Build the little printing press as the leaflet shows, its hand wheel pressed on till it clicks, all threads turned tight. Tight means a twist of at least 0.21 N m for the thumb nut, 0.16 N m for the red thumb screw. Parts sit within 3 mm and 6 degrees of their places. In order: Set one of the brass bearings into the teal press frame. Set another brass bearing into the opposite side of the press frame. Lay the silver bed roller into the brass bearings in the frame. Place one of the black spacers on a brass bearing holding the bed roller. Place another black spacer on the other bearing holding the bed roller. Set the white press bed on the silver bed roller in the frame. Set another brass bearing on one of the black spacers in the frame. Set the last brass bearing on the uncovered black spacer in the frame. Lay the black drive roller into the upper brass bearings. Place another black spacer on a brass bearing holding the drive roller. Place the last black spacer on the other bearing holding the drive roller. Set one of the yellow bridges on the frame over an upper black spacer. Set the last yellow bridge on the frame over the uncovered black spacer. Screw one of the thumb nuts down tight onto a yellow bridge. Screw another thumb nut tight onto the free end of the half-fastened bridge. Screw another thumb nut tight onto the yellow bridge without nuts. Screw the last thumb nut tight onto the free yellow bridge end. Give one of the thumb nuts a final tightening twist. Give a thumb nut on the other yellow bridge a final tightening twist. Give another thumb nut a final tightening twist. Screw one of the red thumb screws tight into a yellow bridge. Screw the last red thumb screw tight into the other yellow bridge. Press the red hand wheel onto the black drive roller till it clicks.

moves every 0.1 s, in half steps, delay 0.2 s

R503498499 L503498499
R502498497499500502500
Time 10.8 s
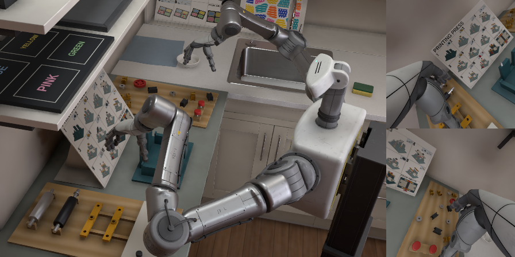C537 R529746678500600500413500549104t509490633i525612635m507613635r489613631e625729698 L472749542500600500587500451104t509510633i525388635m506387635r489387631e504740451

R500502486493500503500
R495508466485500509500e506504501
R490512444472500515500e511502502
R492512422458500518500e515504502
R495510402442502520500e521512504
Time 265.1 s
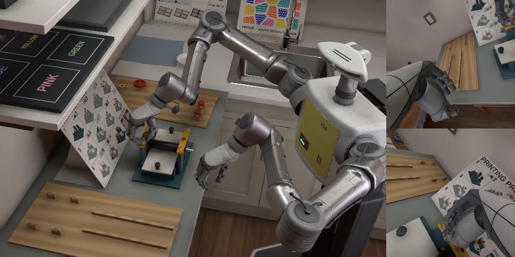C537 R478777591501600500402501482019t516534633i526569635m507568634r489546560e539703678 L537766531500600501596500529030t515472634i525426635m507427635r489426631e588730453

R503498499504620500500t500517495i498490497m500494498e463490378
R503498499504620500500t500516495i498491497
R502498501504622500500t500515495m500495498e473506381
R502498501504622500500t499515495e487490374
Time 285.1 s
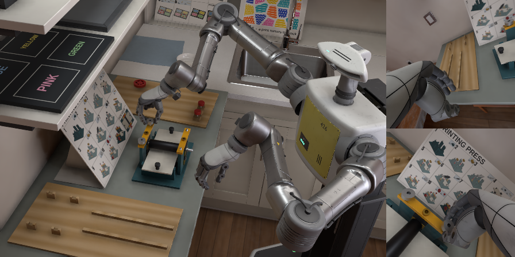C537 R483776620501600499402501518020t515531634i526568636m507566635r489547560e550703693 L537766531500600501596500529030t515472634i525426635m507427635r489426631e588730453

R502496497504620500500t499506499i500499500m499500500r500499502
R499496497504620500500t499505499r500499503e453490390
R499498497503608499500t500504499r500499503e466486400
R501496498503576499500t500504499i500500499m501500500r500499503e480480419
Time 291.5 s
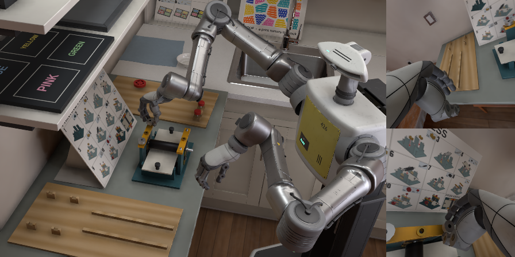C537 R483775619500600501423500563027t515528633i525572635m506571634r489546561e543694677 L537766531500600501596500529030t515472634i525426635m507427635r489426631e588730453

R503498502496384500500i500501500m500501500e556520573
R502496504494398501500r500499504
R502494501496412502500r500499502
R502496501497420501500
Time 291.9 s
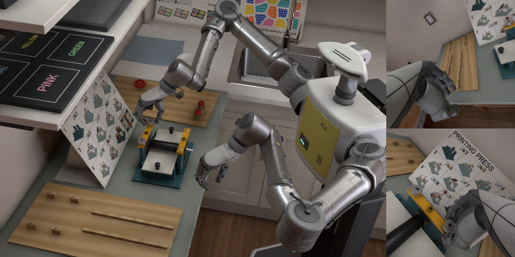C537 R483776620501600502400501491031t515527634i525574635m507574635r489544568e555698696 L537766531500600501596500529030t515472634i525426635m507427635r489426631e589730453

R500498500498424499500
R500496500498428499500e485508490
R501496498498428499500e474536496
R501496498498420499500e460558492
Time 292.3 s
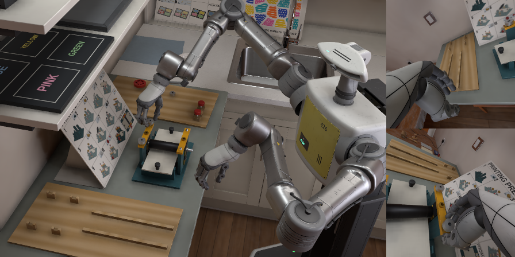C537 R483776620500600502432501427032t515527634i525575635m507575635r489543571e558698699 L537766531500600501596500529030t515472634i525426635m507427635r489426631e588730453

R501496498499410497500e447562476
R502498497499398497500t501504500i500497500m500497500
R503498495498388496500t501505500i500495500m500495500
R504496493498400496500t501505500i500499500e429534425
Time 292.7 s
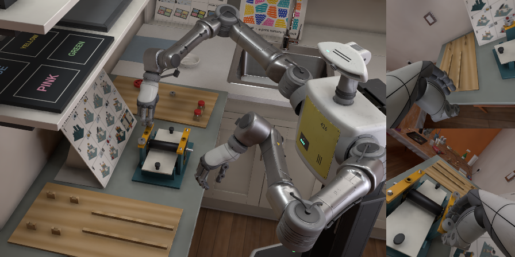C537 R482776621499600502484501401032t515527634i525575635m507575635r489543571e552708698 L537766531500600501596500529030t515472634i525426635m507427635r489426631e588730453

R503496495499430497500t500502499i500499499m500499499e449520438
R504496498t500507498i499496499m500498499r500500498
R506498499501508498500t501517495i499490498m500492497r500500497
R504498500501548498500t502518495i499490498r500500497
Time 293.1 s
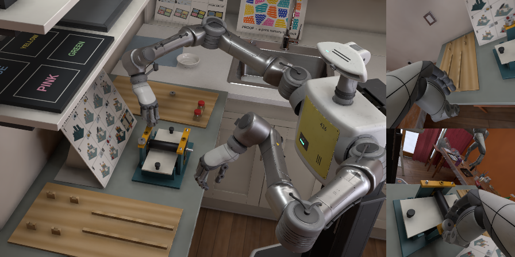C537 R482776620499600499550500413024t515532634i526573635m507571635r489543571e540714686 L537767530500600501596500529030t515472634i525426635m507427635r489426631e588730453

R504498500503588499500t501519494m500492497r500500497e547476553
R507498500502606501500t502520493i499490497m499492497r500500497
R507498500499604502500t501520493i498489497r500500497
R504498500499596502500t501519493r500501497e548462533
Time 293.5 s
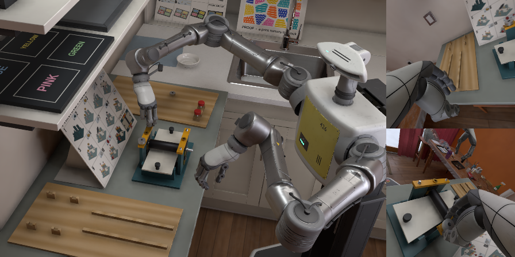C537 R482776620500600501521501402019t516535634i526570635m507569634r489543567e545712692 L537766531500600501596500529030t515472634i525426635m507427635r489426631e588730453

R504498498499588502500t501519493m500492497r500501497
R504498498498582503500t501519493r500501497
R504498498498578503500t501519493
R502498497499582502500t501519494r500501498e500498500
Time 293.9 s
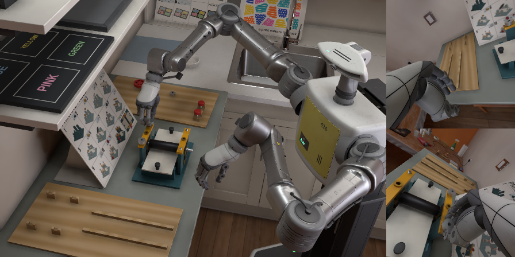C537 R483776620501600502452502412018t516535633i525570635m506568634r489544563e556704700 L537766531500600501596500529030t515472634i525426635m507427635r489426631e588730453

R502498497499586502500t501519494
R502498497501592503500t501519494m500493498r500502499
R500498496501604503500t501519494i499490497m500494498e455496455
R500498496501614503500t501518494i499491497
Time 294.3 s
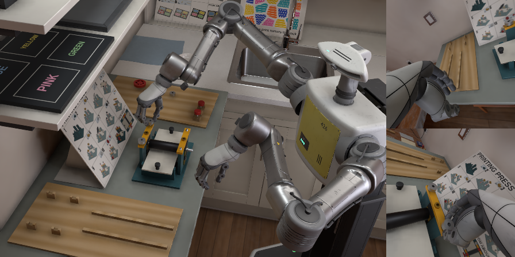C537 R483776620501600501410501456019t516534634i525570635m506568634r489545561e557704702 L537766531500600501596500529030t515472634i525426635m507427635r489426631e588730453

R499498497502620501500t501517494m500496498e430482409
R498498496502620501500t501516495i499493498e429478394
R499498497503620499500t501517495i499494499m500497499
R499498497503620499500t501520494e443488388
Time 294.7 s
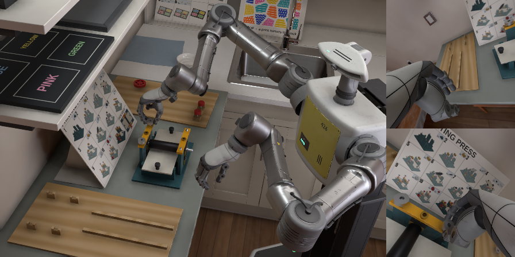C537 R483776620500600499406500535019t516533634i526569635m507567634r489547560e547702689 L537766531500600501596500529030t515472634i525426635m507427635r489426631e588730453

R498498499504622498500t501521493i499494498m500496499
R498498499504614498500t501519494m500497499e464482395
R498498499503582499500t501517495i499495498e482470413
R500498500503546499500t501512497i499496499m500498499e493474444
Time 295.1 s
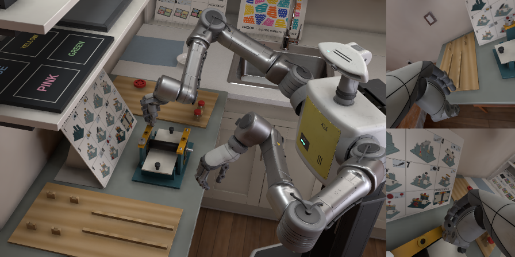C537 R483776620499600499468501595019t516532634i526568635m507567634r489547560e536699669 L537766530500600501596500529030t515472634i525426635m507427635r489426631e588730453

R501498503501506498500t500503500i500498500m500499500
R498498503499470497500t500499500i500499500m500499500
R501498503498428499500t500499500i500500499m500500499e516494538
R502500501498396499500i500501500m500501500
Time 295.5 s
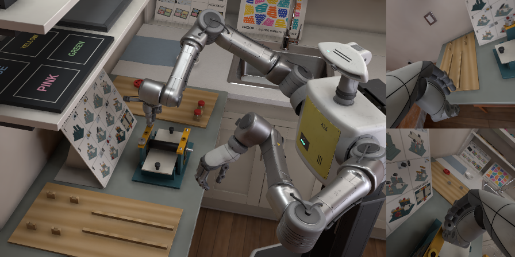C537 R483776619499600501507499600020t516533634i525570635m507568635r489547560e534694658 L537766530500600501596500529030t515472634i525426635m507427635r489426631e588730453

R506498499500382500500t500500499i500502500
R507498500500380500500t500498499i500504500m500503500e544512599
R508500503498380499500t500498499i500503500
R505500503497378498500t500498500e559526606
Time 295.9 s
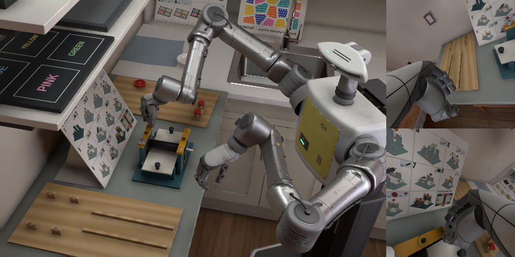C537 R482776619500600501442499581024t515529634i526570635m507570635r489547560e539694671 L537767530500600501596500529030t515472634i525426635m507427635r489426631e588730453

R505500503497378498500i500501500m500502500r500498505
R503498502497382501500r500497507
R502496501496396502500i500501501m500502501r500497507e545514552
R502496501496410500500r500499506
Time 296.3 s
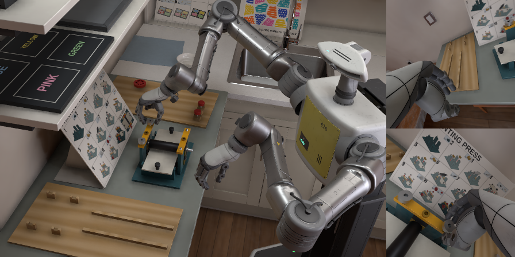C537 R483776620501600502400501506030t515527634i525573635m507573635r489546561e551698693 L537766531500600501596500529030t515472634i525426635m507427635r489426631e588730453

R502496501497418498500i500501500
R500496500497422501500
R499496502497426501500r500500501e488506493
R500494500498426499500e475530494
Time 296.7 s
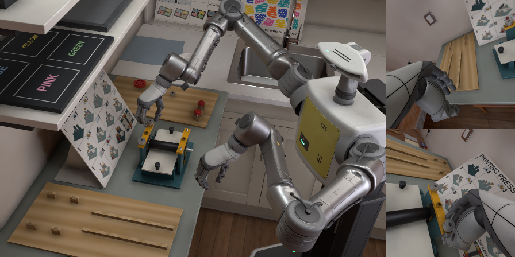C537 R483776620501600502420502440031t515527634i525574636m507574635r489544570e558699700 L537766531500600501596500529030t515472634i525426635m507427635r489426631e589730453

R501496498499418497500e462558493
R502498497498410499500
R503498495497400498500t500502501m500497500
R501494494498388496500t501503501m500495500
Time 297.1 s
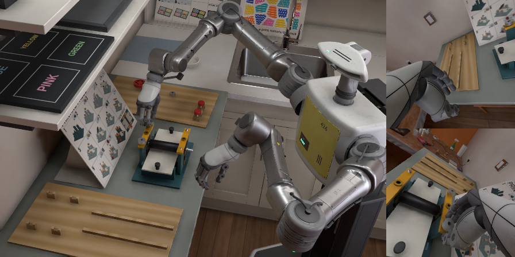C537 R483776621499600502466502406032t515527634i526575635m507575635r489544571e555705700 L537766531500600501596500529030t515472634i525426635m507427635r489426631e588730453

R503494492498396496500t501504500m500495500
R504496493499428497500t500501499m500499499
R505496496501466498500t500506499i500498500m500498499r500500499
R507496500501504498500t501512497i499494499m500495498r500500497
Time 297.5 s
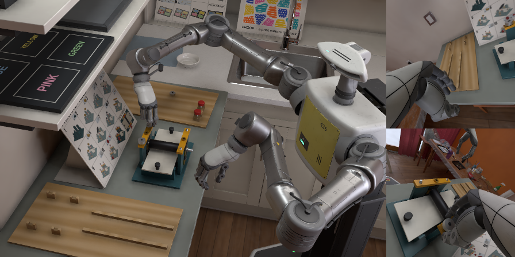C537 R482776620499600500539501408027t515530634i526575635m506571636r489544571e542714689 L537767531500600501596500529030t515472634i525426635m507427635r489426631e588730453

R507498500501544498500t502520494i499490498m500490496r500500497
R504498500500584500500t501517494i499493498r500500497e543474548
R503498499500606500500t501518494i499494498m500490496r500500497
R504498500499604502500t501517494r500500497
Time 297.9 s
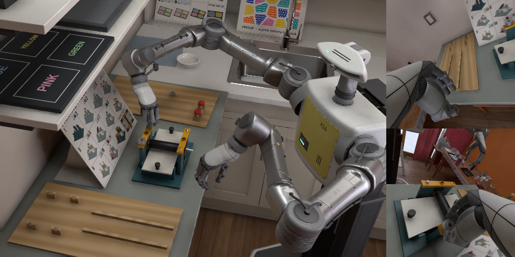C537 R483776620500600501540501408020t516534633i525571635m506570635r489544568e542715689 L537766531500600501596500529030t515472634i525426635m507427635r489426631e588730453

R503498499499596502500t501516494i499493498r500501497e551468539
R501498498499590502500t501516494r500501497
R502498497498584503500t501516495r500501497
R502498497498580503500t501516495r500501497
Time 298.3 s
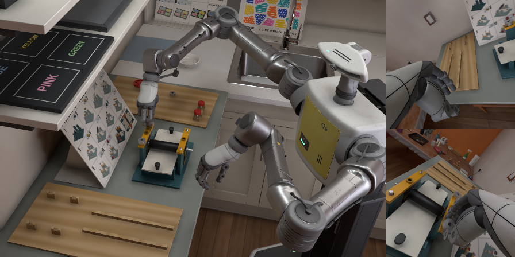C537 R483776621501600502476502403019t516535633i525571634m507570635r489544565e554707699 L537766531500600501596500529030t515472634i525426635m507427635r489426631e589730453

R502496497498582503500t501517495e503494499
R502498497499588502500t501517494m500492497r500501499
R500498496501592503500t501517494r500501499
R499498497501604503500t501517494e455494455
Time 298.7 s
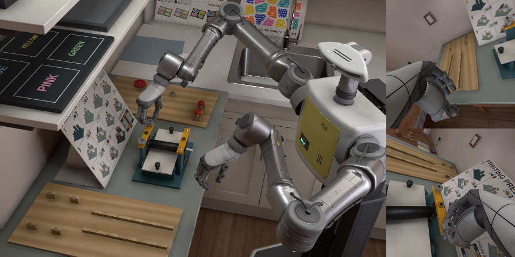C537 R483776620501600501419501441019t516535633i526571634m506569634r489545561e558705702 L537766531500600501596500529030t515472634i525426635m507427635r489426631e588730453

R499498497501614503500t501518494
R499498497502620501500t501518494
R498498499502622501500t501518494i499495499e429480394
R498496499503620499500t501519494
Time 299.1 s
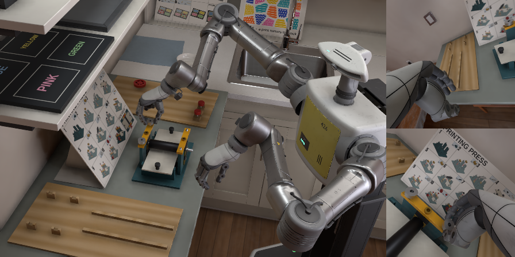C537 R483776620500600499401500513019t516534633i526570634m507568634r489546560e550704694 L537766531500600501596500529030t515472634i525426635m507427635r489426631e588730453

R498496499503620499500t501519494
R497498501504622498500t501520493m500494497e449494393
R499498502504614498500t501520493e466470389
R500496500504582498500t501520494e484462409
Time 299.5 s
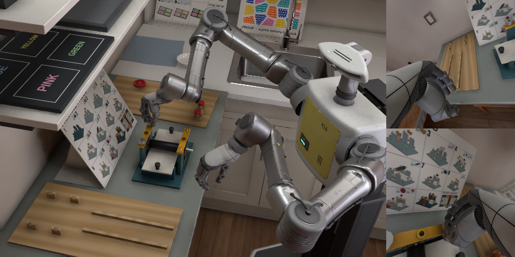C537 R483776619499600499448501585019t516533633i526569634m506568634r489546560e538701674 L537766530500600501596500529030t515472634i525426635m507427635r489426631e588730453

R500496500503546499500t501514496i499498499m500496498e495472440
R501496503500506500500t500503499i500499499m500498499
R500496504500482500500t500499500i500499500m500499500
R501496503501482498500t500499500i500499500m500499500
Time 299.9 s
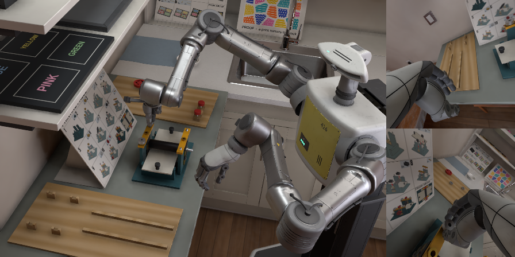C537 R483776619500600500507500600019t516534633i526570634m506569634r489546560e534694658 L537767530500600501596500529030t515472634i525426635m507427635r489426631e588730453

R502498501t500500499i500501501m500501500
Rt500501500i500502500
Rt500499500i500503500m500503500
Ri500501500m500502500
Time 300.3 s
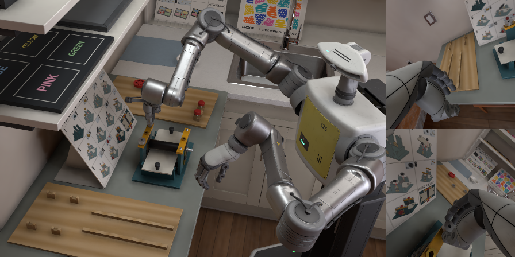C537 R483776620500600501497499600024t515530634i526570634m506569635r489546560e535694658 L537766531500600501596500529030t515472634i525426635m507427635r489426631e588730453

R504498500
R505498503i500499500
hold
R503500502t500501500
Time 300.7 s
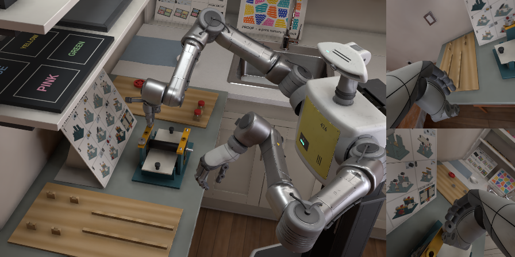C537 R483776620500600501497499600027t515529634i526572635m506572634r489546560e535694659 L537767531500600501596500529030t515472634i525426635m507427635r489426631e588730453

hold
hold
R503498499500492500500t500502499
R503498499500450500500
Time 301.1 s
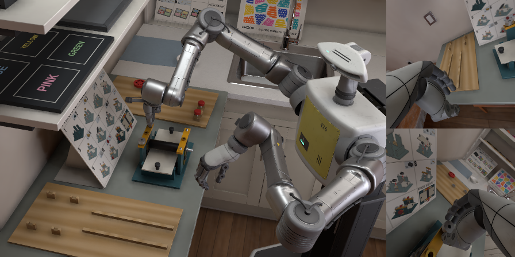C537 R483776620500600501497499600027t515528634i526571635m506572634r489546560e535694659 L537767530500600501596500529030t515472634i525426635m507427635r489426631e588730453

R504496498500406500500e524494560
R506496499498384499500
R506496501497380501500t500502500e544510599
R505500503497380501500t500499500i500501500m500501500r500498504
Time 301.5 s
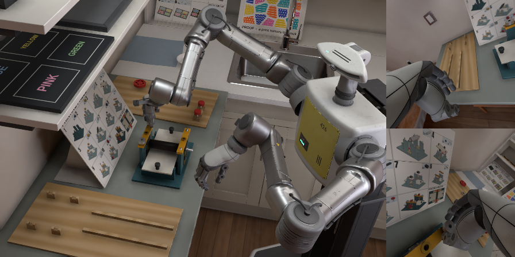C537 R483776620500600501463499593026t515529633i526571635m506572634r489546560e537693666 L537767530500600501596500529030t515472634i525426635m507427635r489426631e588730453

R504500500497378501500t500498501i500502501r500499505
R502498501497378501500r500499505e561528598
R503496502497382501500t500498501i500502501m500501501r500499505
R503496502497394501500i500501500m501502501r500499505
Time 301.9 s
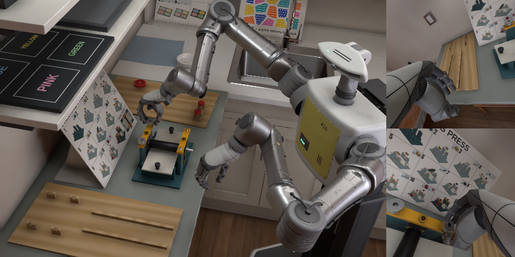C537 R483776620501600501405501530027t515529633i526572635m506573634r489545563e548697687 L537766531500600501596500529030t515472634i525426635m507427635r489426631e588730453

R502496501496408502500i500501500r500499504
R500496500496416500500m500501500e515492510
R500496500498422499500r500500502
R500496500497428501500r500500501e489502491
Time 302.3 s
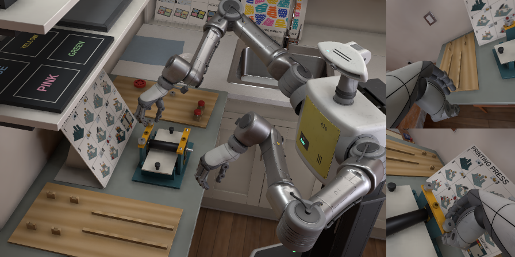C537 R483776620500600502412501453031t515527634i526574636m507574635r489544570e558700700 L537766531500600501596500529030t515472634i525426635m507427635r489426631e588730453

R501496498497430501500e479528496
R501496498498424499500e464554494
R501496498499412497500e451564481
R502498497499402497500t500503500i500497500m500498500
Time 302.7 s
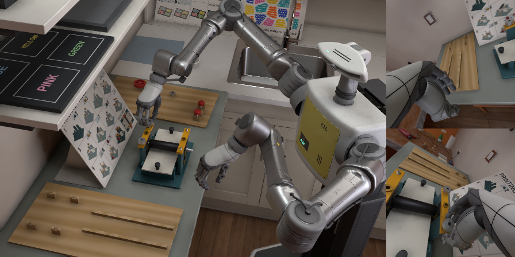C537 R483776621500600501444501417032t515527634i526574636m507575635r489544571e557701700 L537767531500600501596500529030t515472634i525426635m507427635r489426631e588730453

R503496495499390497500t501505500i500499500m500495500
R503496495499392497500t501505500
R503496495499420497500t501504500m500495500
R504498498501458498500t500503499i500496499m500499499e465508454
